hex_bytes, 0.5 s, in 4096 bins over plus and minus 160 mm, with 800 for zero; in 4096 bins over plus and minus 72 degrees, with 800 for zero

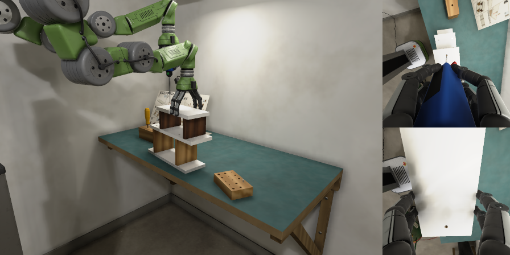R -20 233 1080, -2 100 2, 78 0 62, 113, tips 19 -67 148, 18 63 148, -18 63 148, -18 -66 147. L -104 49 1183, 0 100 -2, 86 1 51, 16, tips 18 16 146, 18 -16 146, -18 -19 146, -18 19 146. Base. Camera 503, 0 28 96, 100 0 0

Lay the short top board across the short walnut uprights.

7F37F487280080080038B8008008008008008008008008008008008008047FB854800800800FD6800800800800800800800800800800800800800800800
